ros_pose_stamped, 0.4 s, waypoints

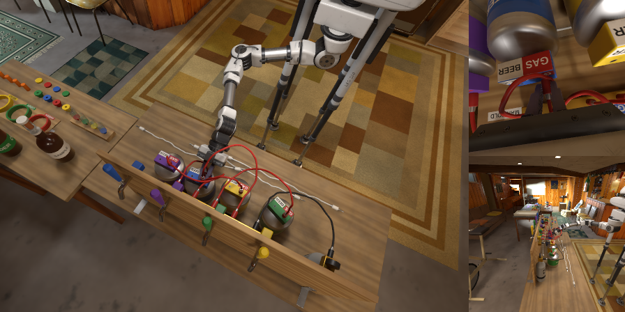R 899 -228 219, 80 -1 -60, 0 100 -2, 16. Base. Camera 1186 5 1085, -44 -17 -88, -45 89 5
pose: {position: {x: 0.8987, y: -0.2284, z: 0.2189}, orientation: {x: -0.005, y: 0.894, z: -0.007, w: 0.448}}
gripper: {position: 0.0164}
base: {forward: 0.0000, left: 0.0000, turn_left: 0.000}

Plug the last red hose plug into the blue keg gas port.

pose: {position: {x: 0.8993, y: -0.2278, z: 0.1945}, orientation: {x: -0.002, y: 0.909, z: -0.002, w: 0.417}}
gripper: {position: 0.0003}
base: {forward: 0.0002, left: 0.0001, turn_left: 0.000}
